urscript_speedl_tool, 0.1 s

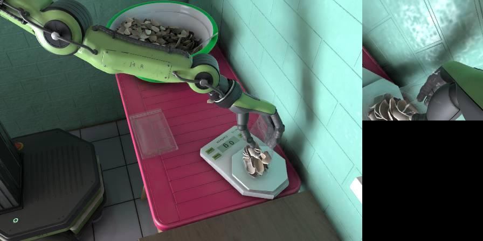R 178 628 499, 20 87 -45, 96 -10 25, 22, tips 16 29 124, 21 65 125, 4 66 125, -13 63 122. Camera 1460, -1 74 67, 100 1 0

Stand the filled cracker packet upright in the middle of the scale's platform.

speedl(in_tool([0.000, 0.000, 0.000, 0.00, 0.00, 0.00]), a=5)
rq_move(173)
set_thumb([0.000, -0.056, 0.001])
set_index([0.004, 0.046, 0.000])
set_middle([0.000, 0.031, -0.003])
set_ring([0.005, 0.037, -0.005])
